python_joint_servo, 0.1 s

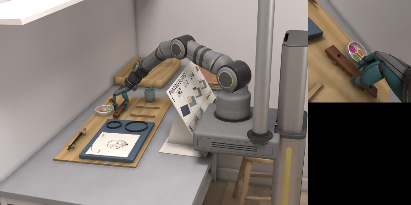R joints 26 67 -2 59 45 28 -67, 631 -221 33, 0 0 -100, 100 7 0, 21, tips 13 22 104, 20 55 105, 5 56 105. Torso joints 583. Base. Camera -189 1627 885, 31 -87 -38, -95 -31 -4
arm.servo_j([0.462, 1.168, -0.030, 1.033, 0.789, 0.491, -1.164])
arm.gripper.move(0.021)
arm.move_thumb(0.013, 0.022, 0.104)
arm.move_index(0.020, 0.055, 0.105)
arm.move_middle(0.005, 0.056, 0.105)
torso.move(0.583)
base.move(0.000, 0.000, 0.000)

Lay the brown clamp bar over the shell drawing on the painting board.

arm.gripper.move(0.004)
arm.move_thumb(0.016, 0.050, 0.093)
arm.move_index(0.018, 0.043, 0.101)
arm.move_middle(0.005, 0.044, 0.100)
